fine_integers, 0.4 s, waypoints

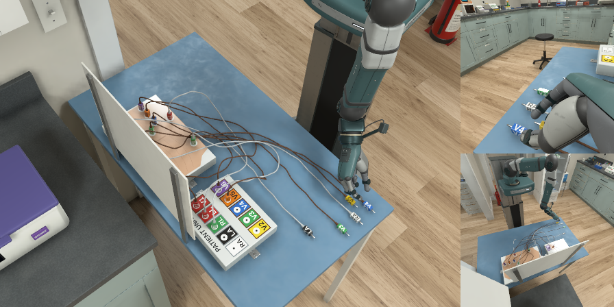R 417 358 46, 0 68 -73, 100 -4 -4, 11, tips 15 29 124, 15 65 126, 7 43 74. Base. Camera 1148 493 1199, -42 -36 -83, -66 76 1
41717,35769,4582,-18269,-17267,-6762,1062,1465,2861,12443,1532,6503,12567,665,4344,7383,0,0,0

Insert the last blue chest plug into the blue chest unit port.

41887,36970,2620,-18252,-17169,-6521,1068,1565,2961,12443,1532,6402,12567,661,4351,7400,-3,0,-4
